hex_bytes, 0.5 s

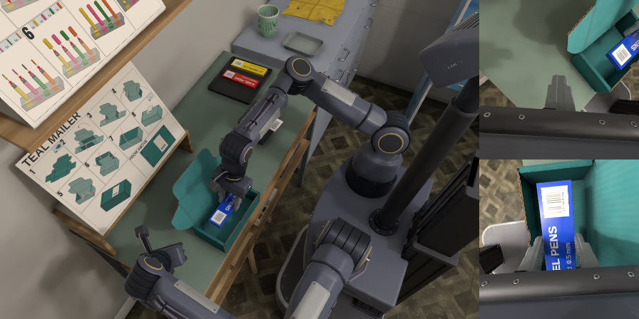R -71 978 503, -14 97 -22, -84 0 54, 43. L -223 938 346, 3 81 59, 96 -19 21, 0. Base. Camera 1928, -3 83 56, 100 4 0

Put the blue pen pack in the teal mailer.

7377FEADB8057FA801AF1800800800800800800FF3800800800
